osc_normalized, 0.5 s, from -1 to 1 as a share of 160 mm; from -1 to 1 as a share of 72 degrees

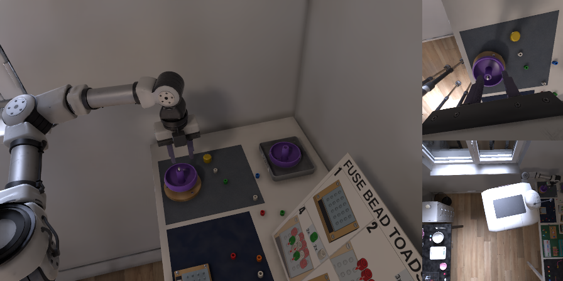R 620 217 113, 0 0 -100, 99 -13 0, 40. Base. Camera 501 -424 764, 23 69 -68, 92 -38 -8

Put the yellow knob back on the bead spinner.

[0.294, 0.183, 0.007, -0.005, 0.003, 0.269, 0.27, 0.000, 0.000, 0.000]
